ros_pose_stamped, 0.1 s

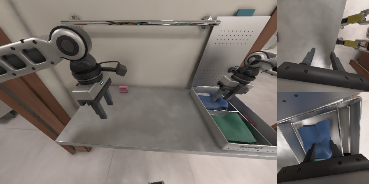R 427 -456 40, 3 17 -98, -17 -97 -17, 43. L 350 81 122, -2 -12 -99, -98 22 0, 51. Base. Head -6 39. Camera 125 -9 371, 77 -8 -63, -10 -99 0
right_pose: {position: {x: 0.4266, y: -0.4560, z: 0.0403}, orientation: {x: -0.992, y: 0.088, z: -0.008, w: 0.087}}
right_gripper: {position: 0.0433}
left_pose: {position: {x: 0.3504, y: 0.0805, z: 0.1217}, orientation: {x: 0.624, y: -0.779, z: 0.039, w: 0.047}}
left_gripper: {position: 0.0507}
base: {forward: 0.0000, left: 0.0000, turn_left: 0.000}
head: {pan: -0.100, tilt: 0.681}

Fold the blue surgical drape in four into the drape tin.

right_pose: {position: {x: 0.4164, y: -0.4474, z: 0.0593}, orientation: {x: -0.995, y: 0.089, z: -0.003, w: 0.043}}
right_gripper: {position: 0.0508}
left_pose: {position: {x: 0.3505, y: 0.0807, z: 0.1218}, orientation: {x: 0.624, y: -0.779, z: 0.040, w: 0.047}}
head: {pan: -0.101, tilt: 0.681}
